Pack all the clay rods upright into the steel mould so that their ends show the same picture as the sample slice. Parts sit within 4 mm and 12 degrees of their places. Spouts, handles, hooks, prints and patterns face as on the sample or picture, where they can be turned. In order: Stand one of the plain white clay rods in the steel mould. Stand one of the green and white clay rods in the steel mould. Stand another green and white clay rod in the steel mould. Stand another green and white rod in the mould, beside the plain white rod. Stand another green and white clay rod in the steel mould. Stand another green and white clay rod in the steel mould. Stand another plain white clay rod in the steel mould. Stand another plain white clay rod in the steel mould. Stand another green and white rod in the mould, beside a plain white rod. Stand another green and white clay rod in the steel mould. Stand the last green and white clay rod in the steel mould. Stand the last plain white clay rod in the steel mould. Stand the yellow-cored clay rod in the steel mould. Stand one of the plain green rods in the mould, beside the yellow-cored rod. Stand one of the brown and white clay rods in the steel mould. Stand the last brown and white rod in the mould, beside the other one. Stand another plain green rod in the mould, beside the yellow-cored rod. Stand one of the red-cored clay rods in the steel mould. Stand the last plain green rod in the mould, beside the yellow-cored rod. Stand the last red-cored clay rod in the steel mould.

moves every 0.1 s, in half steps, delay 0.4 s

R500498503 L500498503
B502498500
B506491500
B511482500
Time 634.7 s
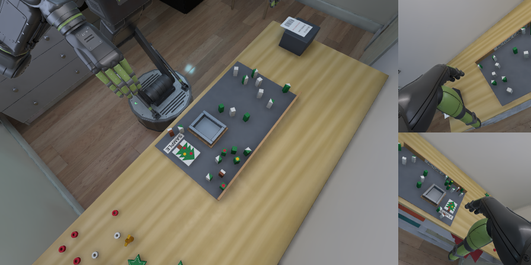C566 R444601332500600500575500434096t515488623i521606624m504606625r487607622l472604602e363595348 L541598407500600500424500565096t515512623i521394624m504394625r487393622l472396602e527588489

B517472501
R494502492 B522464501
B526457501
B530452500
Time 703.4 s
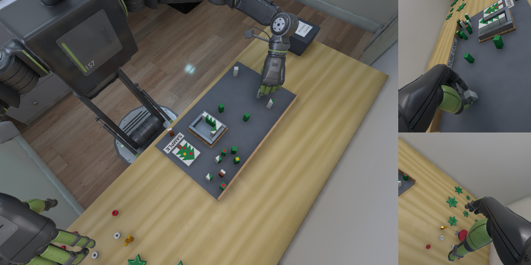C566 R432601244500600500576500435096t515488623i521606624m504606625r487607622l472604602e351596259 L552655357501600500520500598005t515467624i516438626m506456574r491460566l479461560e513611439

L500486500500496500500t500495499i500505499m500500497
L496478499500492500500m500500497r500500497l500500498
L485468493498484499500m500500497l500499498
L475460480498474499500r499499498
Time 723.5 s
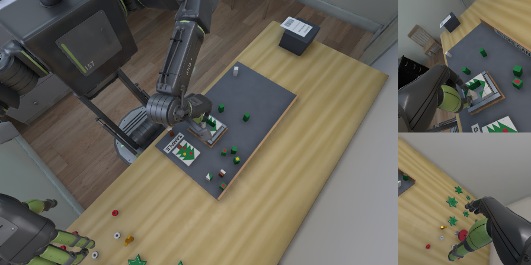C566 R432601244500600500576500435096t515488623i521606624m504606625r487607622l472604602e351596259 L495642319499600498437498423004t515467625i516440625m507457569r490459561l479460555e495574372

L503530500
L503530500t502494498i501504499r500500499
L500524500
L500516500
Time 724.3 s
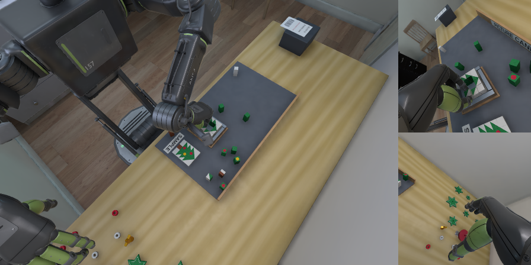C566 R432602244500600500576500435096t515488623i521606624m504606625r487607622l472604602e351596259 L496652317499600496437497422003t516466624i516439626m507457569r490459561l479460555e496580370

L499500502t500497499i500503499
L499502502t499500500i500501500
L500502503t500502500i500498500
Lt501504500i500496500
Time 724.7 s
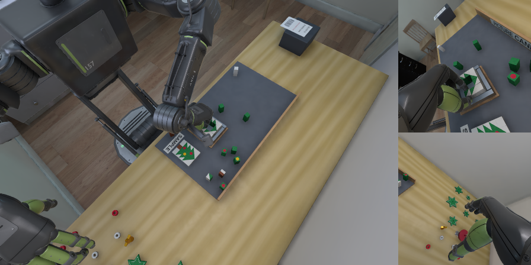C566 R432601244500600500576500435096t515488623i521606624m504606625r487607622l472604602e351596259 L496653318500600496437497422003t516466624i516439626m507457569r490459561l479460555e496581370

L500498503t501503500
L500494503t500502500m500500501r500500501l500500501
L500488503500504500500i499499500m500500502r500500502l500500502
L500480500500508500500m500501503r500500503l500501503
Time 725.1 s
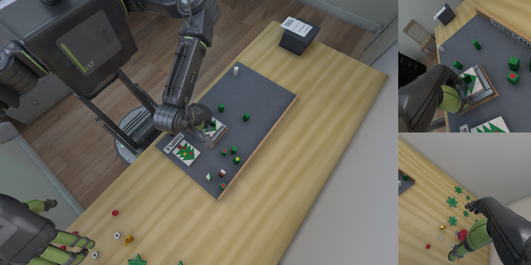C566 R432601244500600500576500435096t515488623i521606624m504606625r487607622l472604602e351596259 L496654317500600496437497422007t515469624i516437626m507457569r490459561l479460555e496581370

L501474490500516500500m500500502e490480496
L501472477500528500500m499500502r500500502l500501502
L505478464501540498500m499500502r500500502
L506488457501548498500m500500502l500500501
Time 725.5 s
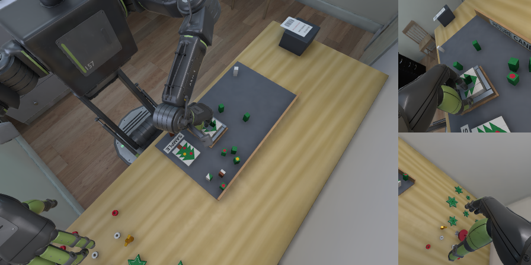C566 R432601244500600500576500435096t515488623i521606624m504606625r487607622l472604602e351596259 L496651317499600496434497425009t516471624i515435626m507457571r491459563l479460557e496580370

L505494454501552498500m500499502
L505496454500554500500
L505498454500556500500e494496495
L506498457501556498500e495496496
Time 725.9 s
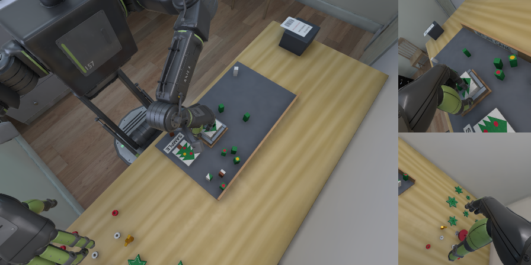C566 R431601244500600500576500435096t515488623i521606624m504606625r487607622l472604602e351596259 L497647310499600497417498445009t516471624i515435626m506457573r491459565l479461559e493577368

L504498456500554497500e498500499
L505502454498554499500e501506498
L507502456498556499500e504506501
L507502456498556499500
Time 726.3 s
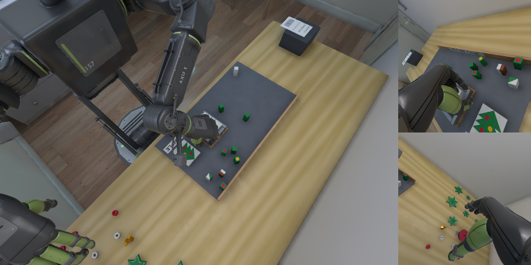C566 R432601244500600500576500435096t515488623i521606624m504606625r487607622l472604602e351595259 L498647298499600500401499488010t516471624i515435626m506456574r491459565l478461559e492576367

L506502457498554499500
L506504457498552499500
L506506457498546499500
L504508459498538499500
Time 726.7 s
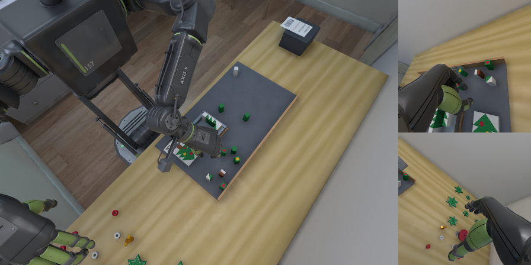C566 R432601244500600500576500435096t515488623i521606624m504606625r487607622l472604602e351596259 L499648289499600500403499524010t516471624i515435626m506456574r491459565l478461559e493577368

L502508470498526499500
L500506484498516499500
L500504497
hold
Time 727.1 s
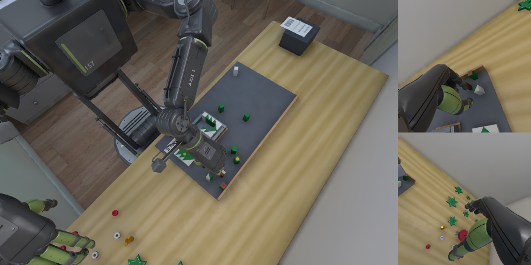C566 R432601244500600500576500435096t515488623i521606624m504606625r487607622l472604602e351596259 L500650279500600500417500556010t516471624i515435626m506456574r491459565l478461559e494582367

hold
hold
hold
hold
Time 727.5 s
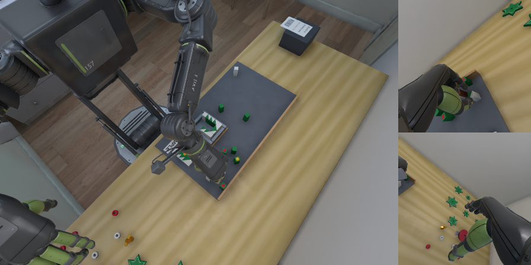C566 R432601244500600500576500435096t515488623i521606624m504606625r487607622l472604602e351596259 L501651276501600500421501562010t516471624i515435626m506456574r491459565l478461559e494583367

L499506502502500501500
L499514502503502500500e492506491
L499516502
L499512502
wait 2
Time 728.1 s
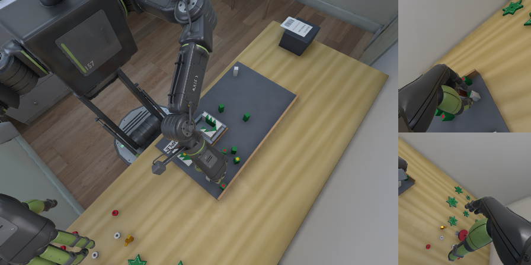C566 R432601244500600500576500435096t515488623i521606624m504606625r487607622l472604602e351595259 L500653276501600501421500562010t516471624i515435626m506456574r491459565l478461559e493584366

hold
hold
L500500503t499495500i500506500
L500504503
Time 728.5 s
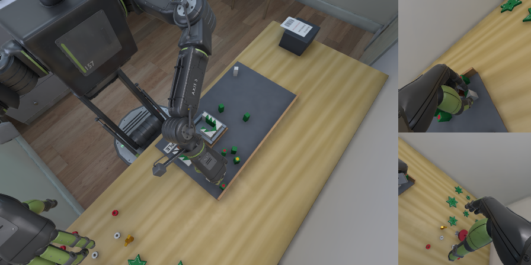C566 R432601244500600500576500435096t515488623i521606624m504606625r487607622l472604602e351595259 L500655276501600501422500562010t516471624i515435626m506456574r491459565l478461559e493585365

Li501507500
Lt500499500i500503499
L500496503t501496499i501506498m500500498r500500499l500500499
L500492503i501505498m500500497r499500498l500500498
L500486503500496500500t501493498i501505499m500500497r499500497l501500497
L499478507500492500500t501494499m500500497r500500497e500500500
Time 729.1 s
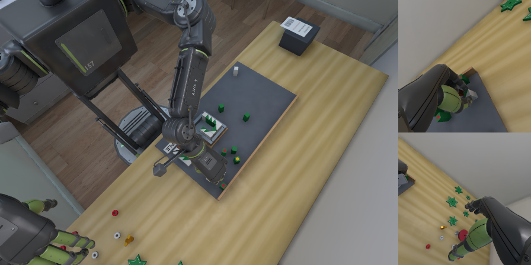C566 R432601244500600500576500435096t515488623i521606624m504606625r487607622l472604602e351595259 L500655276501600501422500562005t515468625i515439626m506456574r491459565l478461559e493585365

L497466516497482500500e503494505
L495458527499472502500t500495499m500500497r500499498l500499499e500484506
L493456542500462500500
L491460556500452500500
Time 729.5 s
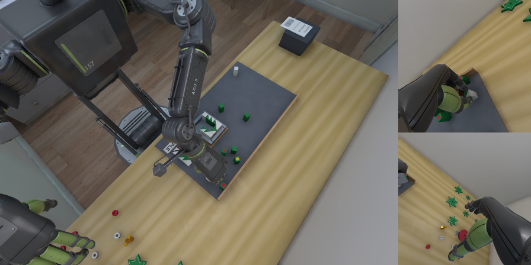C566 R432601244500600500576500435096t515488623i521606624m504606625r487607622l472604602e351595259 L500653276501600501420500560004t515467625i516440626m506456571r490459562l479461556e493585365

L489470565500440500500
R500498503 L488476566502432501500
L488480566502428501500e487486491
L486484568502428501500e487482494
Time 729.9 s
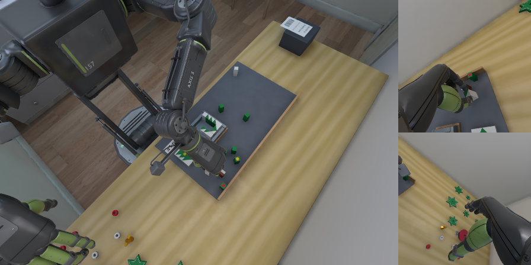C566 R432601244500600500576500435096t515488623i521606624m504606625r487607622l472604602e351596259 L499645285501600500407500536004t515467625i516440626m506456568r490459561l479460555e493580368

L486488570502428501500e488482495
L488490572502430501500e496490499
L489492570502434501500
L488496569502440501500e506492511
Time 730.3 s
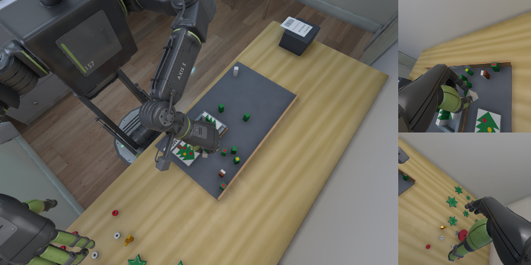C566 R432602244500600501576500435096t515488623i521606624m504606625r487607622l472604602e351596259 L496641298499600500401499485004t515467625i516440626m506456568r490459561l479460555e492576368

L487502563502452501500e502480513
L491504556500462500500e501476514
L493508539500474500500
L494508522502484501500
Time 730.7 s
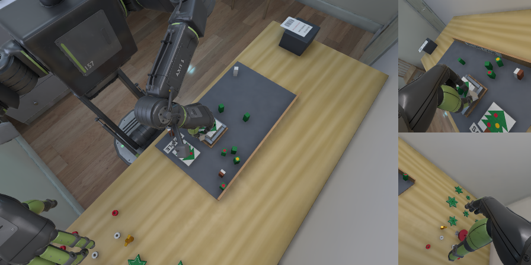C566 R432602244500600500576500435096t515488623i521606624m504606625r487607622l472604602e351596259 L494639311499600500417499444004t515467625i516440626m506456568r490459561l479460555e493573370

L499506510
hold
Lt501495498
hold
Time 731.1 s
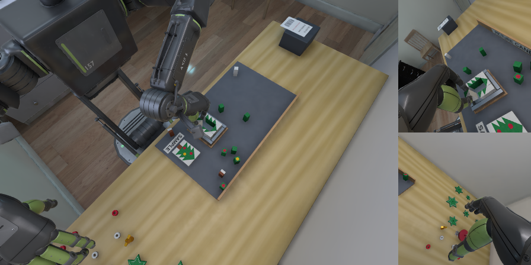C566 R431602244500600500576500435096t515488623i521606624m504606625r487607622l472604602e351596259 L492641321499600499434499425004t515467625i516440626m506456568r490459561l479460555e494570372

hold
hold
L499498502502496494500
L497500500505492491500
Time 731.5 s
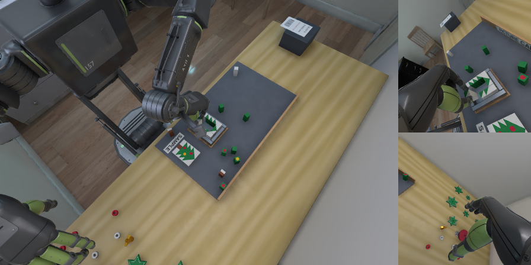C566 R432602244500600500576500435096t515488623i521606624m504606625r487607622l472604602e351596259 L493641321499600500434499425004t515467624i516440626m506456568r490459561l479460555e494571372

L497508500
L499516502501498498500
L502524501
L502528501
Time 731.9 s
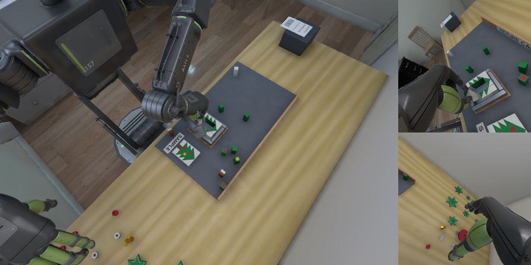C566 R432601244500600500576500435096t515488623i521606624m504606625r487607622l472604602e351596259 L492642321502600502437503423004t515467624i516440626m506456568r490459561l479460555e492571370

L501530498
L501528498
L500524500
L499518502
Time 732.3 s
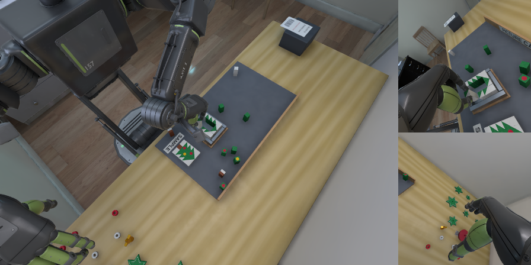C566 R432602244500600500576500435096t515488623i521606624m504606625r487607622l472604602e351596259 L492646321503600503437504422004t515467624i516440626m506456568r490459561l479460555e492574368

L500508503
hold
L500498503
hold
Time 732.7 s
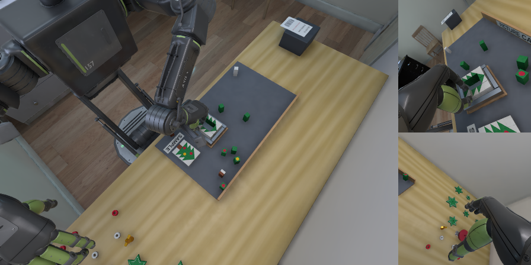C566 R432602244500600500576500435096t515488623i521606624m504606625r487607622l472604602e351596259 L493652320503600503437504422004t515467624i516440626m506456568r490459561l479460555e492578367

Lt501496499i500504499
L500500503t500499500i500501500
L500502503t500501500i500499500
L500502503t500503500i500497500
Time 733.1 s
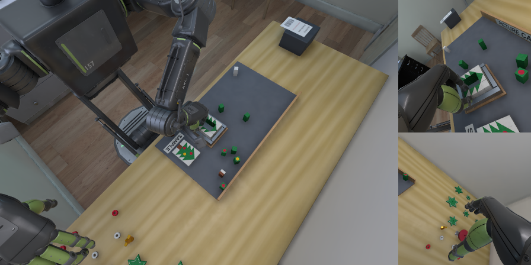C566 R432602244500600500576500435096t515488623i521606624m504606625r487607622l472604602e351596259 L493653320503600503437504422004t515467624i516440626m506456568r490459561l479460555e492578367

Lt500504500i500496500
hold
L499494504t500501500i499497500m500500502r500500502l500500502
L499486504500502500500l500501503
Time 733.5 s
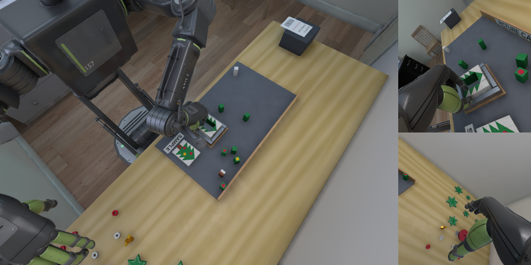C566 R432602244500600500576500435096t515488623i521606624m504606625r487607622l472604602e351596259 L493653320503600503437504422006t515469624i516439626m506456568r490459561l479460555e492579367

L500480506500508500500i499499499m500500502r500500502
L508476518500518500500i500500499m500500502r500500502l501501502e509474521
L519474536499526502500m500500502r500500502e520462541
L533480560499530502500m500500502l500500501
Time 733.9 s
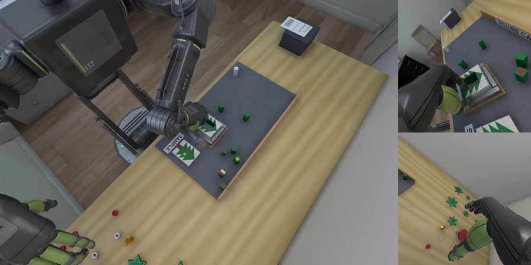C566 R432602244500600500576500435096t515488623i521606624m504606625r487607622l472604602e351596259 L493653320503600503437504422011t515472624i515435626m506456569r490459562l478460556e492578367

L542488579499530502500m500500502r500501501l500500501
L547494589499530502500r500501501
L549496590499530502500m500500502r500501501
L550500589500530500500e534482604
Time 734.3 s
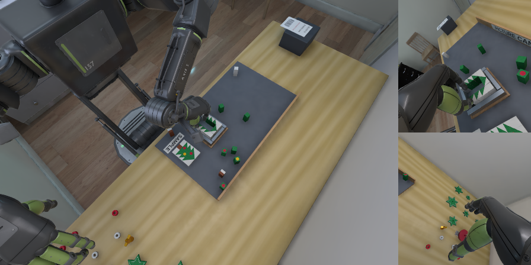C566 R431602244500600501576500435096t515488623i521606624m504606625r487607622l472604602e351596259 L496648325503600502426503432011t515471624i515435625m506456572r490459564l479461559e497571376

L552500590500532500500e528486612
L549502590502532501500e525500620
L549504590502530501500e528530636
L549506590500530500500e521558646
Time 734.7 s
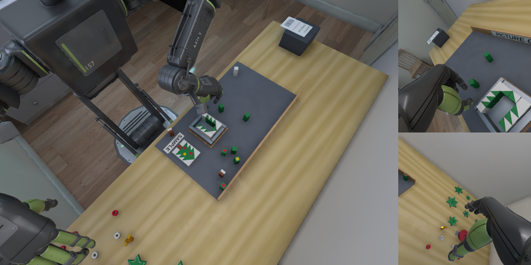C566 R432601244500600500576500435096t515488623i521606624m504606625r487607622l472604602e351596259 L506647344502600500413502451011t515471624i515435625m507456574r490460566l479461560e507567399

L549506590499530502500e505566650
L547508586499530502500e488574651
L545508582500532500500e471576639
L537508570501532498500e462562620
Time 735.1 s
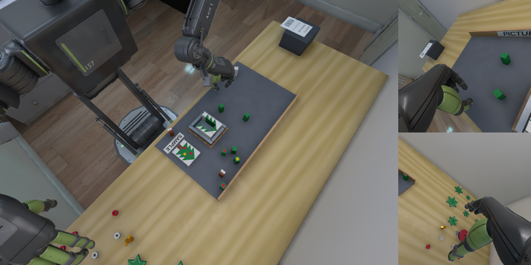C566 R432602244500600501576500435096t515488623i521606624m504606625r487607622l472604602e351596259 L519648365502600500403502476011t515471624i515435625m507456575r490460566l479461560e512572428

L528506553500530500500e458546594
L518506534502522501500e469536563
L510504519500514500500
L503504508500508500500
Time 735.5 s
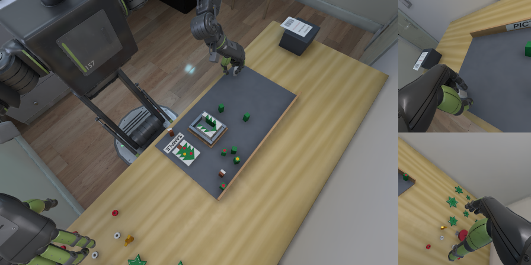C566 R432601244500600500576500435096t515488623i521606624m504606625r487607622l472604602e351596259 L528650380501600500400501496011t515471624i515435625m507456575r490460566l479461560e507587458

hold
hold
hold
hold
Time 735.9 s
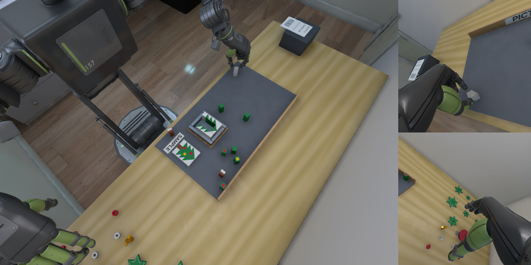C566 R432601244500600500576500435096t515488623i521606624m504606625r487607622l472604602e351596259 L531652387500600500401500512011t515471624i515435625m507456575r490460566l479461560e502593467

L497504500501500498500
L498512499501502498500
L498514499
L497510500
L499504502
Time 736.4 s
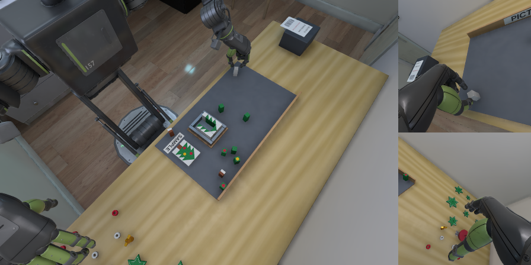C566 R432601244500600500576500435096t515488623i521606624m504606625r487607622l472604602e351596259 L531653387501600500401501512011t515471624i515435625m507456575r490460566l479461560e502593466

hold
hold
hold
L499500502t500495500i500504500
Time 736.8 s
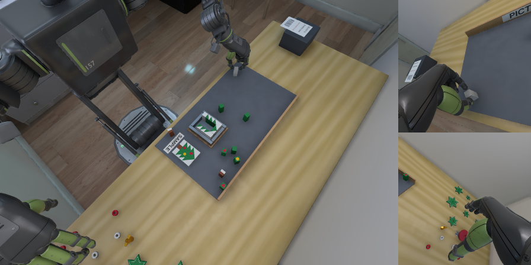C566 R432601244500600500576500435096t515488623i521606624m504606625r487607622l472604602e351596259 L531655387501600500401501513011t515471624i515435625m507456575r490460566l479461560e502593466

L499504502
Lt500495500i500505500
Lt500496500i501505500
L497494500t500499500i500502500
L497492500t500496499i500503499m500500498r500500498l500500498
L499486502500496500500m500500497r500500497
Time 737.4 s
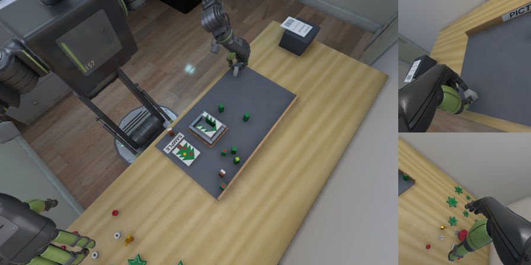C566 R432601244500600500576500435096t515488623i521606624m504606625r487607622l472604602e351596259 L532656387501600500401501513005t515468624i515438625m507456575r490460566l479461560e502593466

L497480500500492500500t501493498i501506498m500500497l501500497
L491468489501484498500m500500497r500499498l501499498
L481460473501474498500m500500497r500499498
L467460450500470500500t500495499m500500497l500499498
